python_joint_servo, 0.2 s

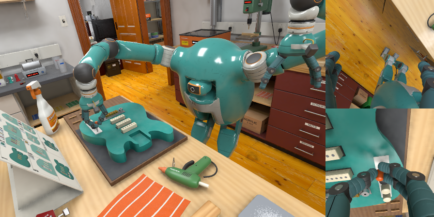R joints 127 59 -98 74 -75 93 -122, 590 -254 970, -5 -19 -98, 95 -32 2, 3, tips 0 -12 145, 12 5 146, -12 12 147. L joints 84 124 -24 119 -48 110 -23, 287 380 1134, 0 1 -100, 50 -87 -1, 126, tips 0 75 145, 12 -74 147, -12 -74 147. Torso joints 408. Base. Camera 959 438 1397, -67 -57 -48, -60 79 -11
right.servo_j([2.208, 1.031, -1.714, 1.298, -1.305, 1.623, -2.133])
right.gripper.move(0.003)
right.move_thumb(0.000, -0.012, 0.145)
right.move_index(0.012, 0.005, 0.146)
right.move_middle(-0.012, 0.012, 0.147)
left.servo_j([1.474, 2.162, -0.427, 2.081, -0.831, 1.911, -0.406])
left.gripper.move(0.126)
left.move_thumb(0.000, 0.075, 0.145)
left.move_index(0.012, -0.074, 0.147)
left.move_middle(-0.012, -0.074, 0.147)
torso.move(0.408)
base.move(0.000, 0.000, 0.000)

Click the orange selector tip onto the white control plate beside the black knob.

right.servo_j([2.214, 0.961, -1.741, 1.247, -1.340, 1.691, -2.225])
right.gripper.move(0.000)
right.move_thumb(0.000, -0.010, 0.145)
right.move_index(0.012, 0.006, 0.145)
right.move_middle(-0.012, 0.007, 0.145)
